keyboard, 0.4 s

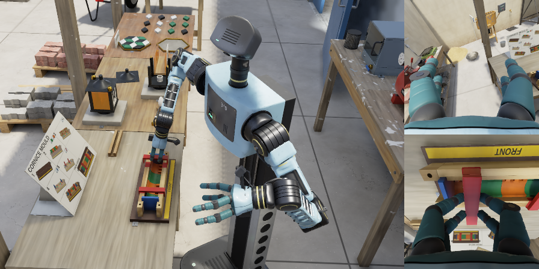R -177 1236 1401, -21 98 1, -3 0 -100, 19, tips 19 -17 130, 19 18 131, -19 18 131, -19 -17 131. L 26 789 714, -97 24 6, 14 33 93, 112, tips 19 66 131, 19 -66 131, -19 -66 131, -19 66 131. Base. Camera 1368, 2 62 79, 100 -3 0

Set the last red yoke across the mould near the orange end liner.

R> d1 f4 x15
